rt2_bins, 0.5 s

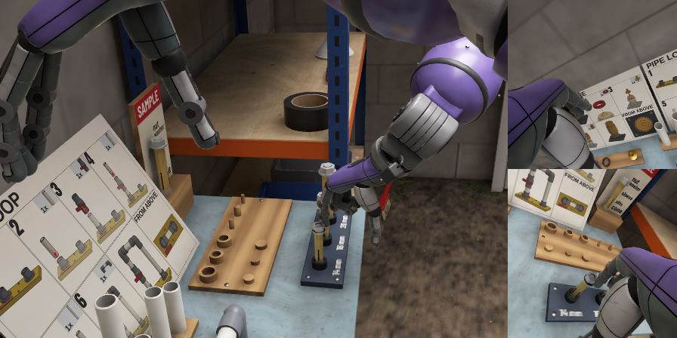R 352 -396 90, 0 0 -100, 71 -70 0, 51, tips 15 2 124, 14 94 125, 6 43 74, -10 40 66. L 602 3 448, 0 0 -100, -100 0 0, 96, tips 15 12 123, 21 -106 124, 4 -106 125, -13 -107 122. Base. Camera 527 356 597, -4 -89 -45, -99 8 -7

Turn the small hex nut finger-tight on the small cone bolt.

0 144 137 128 128 128 128 121 128 128 128 128 127 129 128 128 128 128 128 128 128 128 128 128 128 128 0 128 128 128 128 128 128 128 128 128 128 128 128 128 128 128
